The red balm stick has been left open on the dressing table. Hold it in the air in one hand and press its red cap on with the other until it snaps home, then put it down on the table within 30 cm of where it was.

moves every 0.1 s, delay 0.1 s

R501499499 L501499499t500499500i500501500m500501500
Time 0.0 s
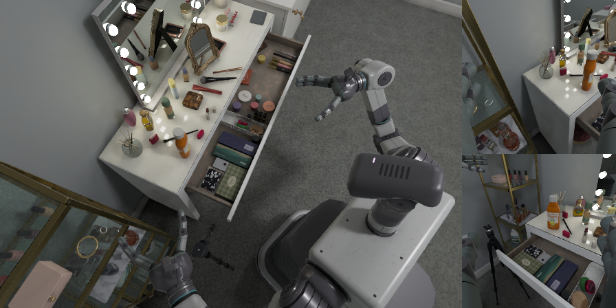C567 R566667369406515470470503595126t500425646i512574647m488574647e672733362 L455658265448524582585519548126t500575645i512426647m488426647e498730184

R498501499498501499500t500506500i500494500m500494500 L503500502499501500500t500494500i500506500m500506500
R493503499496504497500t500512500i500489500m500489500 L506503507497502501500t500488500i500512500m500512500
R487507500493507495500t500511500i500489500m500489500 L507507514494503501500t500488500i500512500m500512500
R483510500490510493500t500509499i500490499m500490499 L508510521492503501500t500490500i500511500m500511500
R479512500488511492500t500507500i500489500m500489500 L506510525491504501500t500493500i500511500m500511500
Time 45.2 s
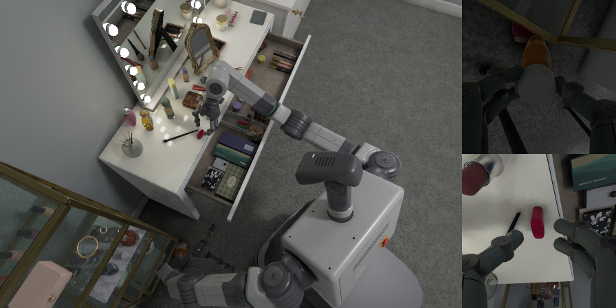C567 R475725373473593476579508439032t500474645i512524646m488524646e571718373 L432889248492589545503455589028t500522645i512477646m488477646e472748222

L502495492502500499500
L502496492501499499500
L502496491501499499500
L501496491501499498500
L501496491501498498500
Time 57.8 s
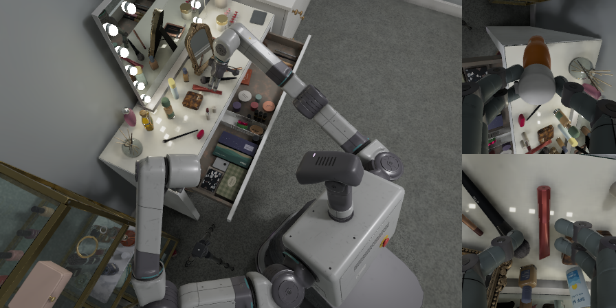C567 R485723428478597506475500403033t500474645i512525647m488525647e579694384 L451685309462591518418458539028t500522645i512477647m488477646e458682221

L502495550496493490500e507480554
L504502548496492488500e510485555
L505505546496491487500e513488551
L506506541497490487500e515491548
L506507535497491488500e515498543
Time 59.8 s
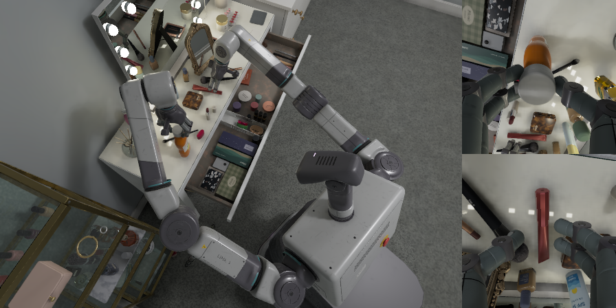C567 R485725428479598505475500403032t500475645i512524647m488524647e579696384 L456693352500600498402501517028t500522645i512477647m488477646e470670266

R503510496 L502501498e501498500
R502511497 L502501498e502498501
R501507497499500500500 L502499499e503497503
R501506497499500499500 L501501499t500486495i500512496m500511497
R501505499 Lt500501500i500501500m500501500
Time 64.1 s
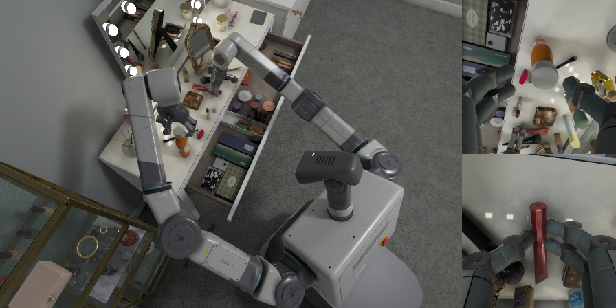C567 R485732426481598505475500403009t500487645i512515646m488513646e579699385 L460684349495600501402495520048t500533645i512468647m488468647e471661261

R508480492501510502500 L534498494503508516500t500493499i500506499m500506499
R509479488501512502500 L534502497503508516500t500497500i500504500m500504500
R509479486501513502500 L533504501502508515500t500494499i500505499m500505499
R509478484501514502500 L533506505502509515500t500500501i500501500m500501500
R509479484501513502500 L530508508503508515500t500497500i500503500m500502500
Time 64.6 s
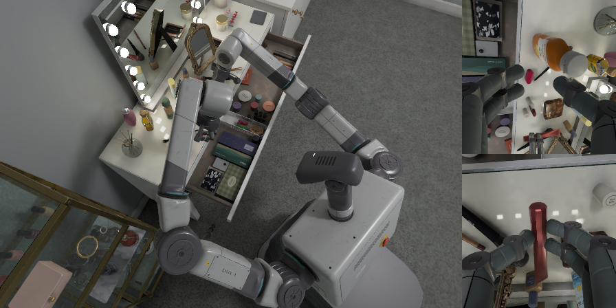C567 R488722422479597511456501410009t500487645i512515646m488513646e584701388 L476685347466594509412465533030t500524645i512477647m488477646e472656254

R509480483501513502500e503495503 L529510511503508516500t500501501i500500501m500500501
R508481484500512501500e502493502 L528511513502509516500e510498519
R507483488500510501500e501491501 L526511515503508516500i500499500
R505488490500507501500e501492501 L524513517503508516500
R504490493500505501500e501493500 L523511518503509516500
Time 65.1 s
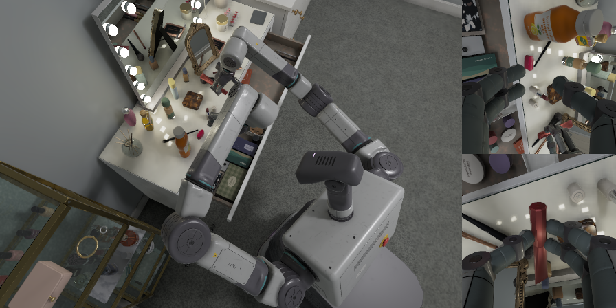C567 R492712414480596517437500423009t500487645i512515646m488513646e587699390 L491691354442579521433439543029t500524646i512477647m488477647e477652261

R502494496 L521513519503509515500
L520514520503508516500
L519514522503508516500
R501499499 L517513522503508515500
L515513522503509516500
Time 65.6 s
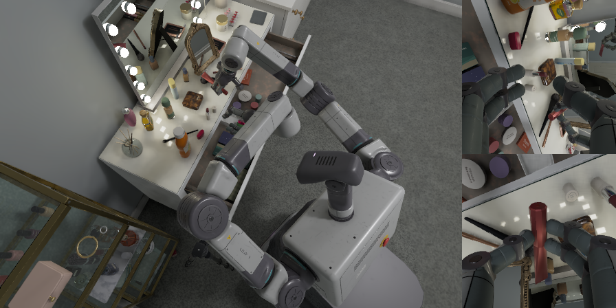C567 R493710412480596518433500426009t500487645i512515646m488513646e588697391 L502698366425557535462421548030t500524646i512477647m488477647e487649273

L513513523503509516500
L511513524503508516500
R501498499501500500500 L510513525503508516500
L508513526503509516500
R500498499 L504512526503509516500
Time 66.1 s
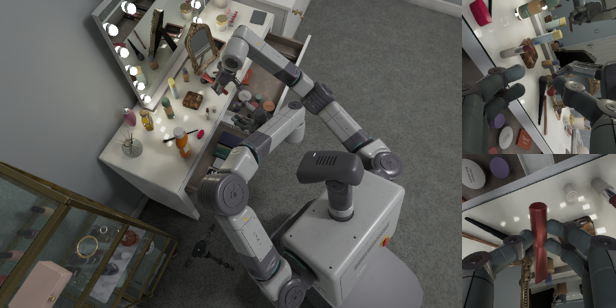C567 R493710412480596518433500426009t500487645i512515646m488513646e588697391 L509706380419530550496412547030t500524646i512477647m488477647e499650286

L501512527503509516500
L498510526503508515500
L495507523502508514500
L492504519502507512500
L491502515502505509500e508508509
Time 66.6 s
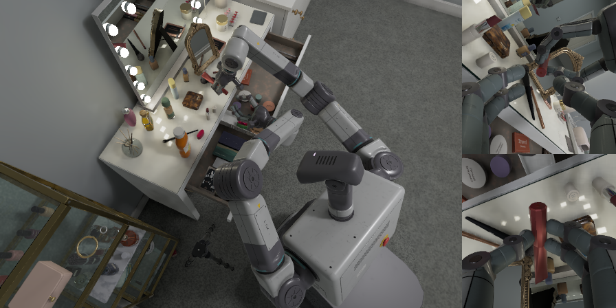C567 R493710412480596519433500426009t500487645i512515646m488513646e588697391 L509712396423503563529413540030t500524646i512477647m488477647e509655295

L492500510501503505500e503506505
L495498504500501502500
hold
hold
hold
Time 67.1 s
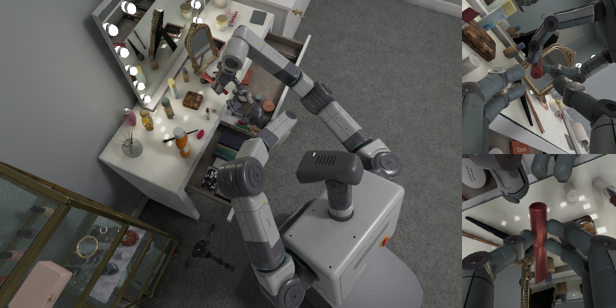C567 R493710412480596519433500426009t500487645i512515646m488513646e588697391 L506712401426495567539416537030t500524646i512477647m488477647e511657297

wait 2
R500499498 L499498499
R499498498 L498498499
hold
R499498498
hold
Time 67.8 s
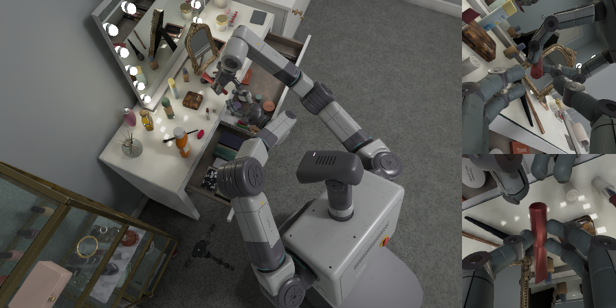C567 R493710412480596519433500426009t500487645i512515646m488513646e588697391 L505712401426496567539416538030t500524646i512477647m488477647e510657297

hold
hold
L497499501t500498499i500501499m500502499
L493499505t500493498i500505499m500505499
L491499507t500498500i500501500m500502500
L490499507t500494498i500504499m500504499
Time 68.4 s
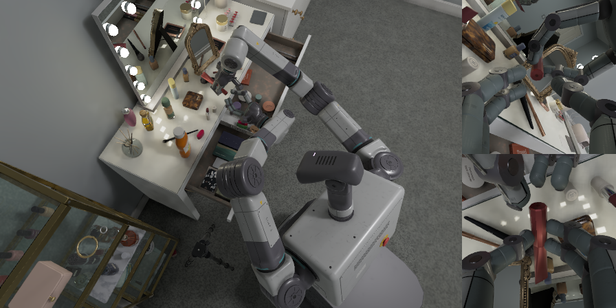C567 R493710412480596519433500426009t500487645i512515646m488513646e587697390 L503713403426496567539416538024t500520645i512479646m488480646e510657297

Rt500513495m500488495 L491498506t500501501i500500501m500500501
L493498505
L495498503
L497498502
hold
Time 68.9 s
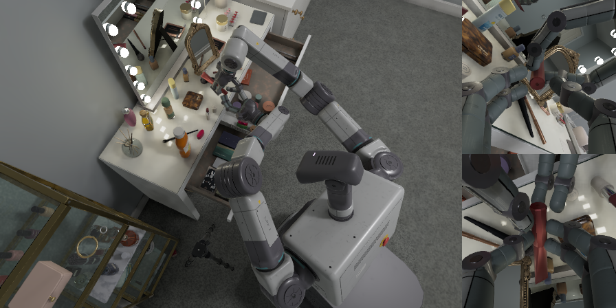C567 R493710412480596519433500426009t500487645i512514646m488513646e587697390 L499713406426496567539416538023t500521646i512480647m488480647e509659298

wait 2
Lt500495500i500506500m500506500
hold
Lt500495500i500506500m500507500
Lt500495500i500506500m500507500
Lt500495500i500506500m500507500
